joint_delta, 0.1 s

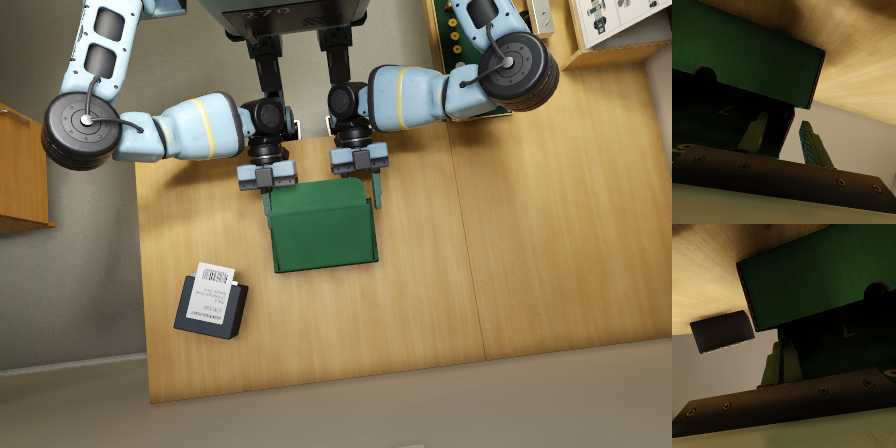R joints 124 17 -130 129 -166 96 135, 503 -96 979, 94 -2 -33, 5 100 7, 2. L joints 125 16 -130 130 -164 96 136, 492 90 977, 93 1 -36, -4 100 -7, 45. Torso joints 446. Base. Camera 635 16 1827, -13 1 -99, 14 99 0

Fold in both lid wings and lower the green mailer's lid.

R499502504495514486496502 L515516501565509537509520 B500500500
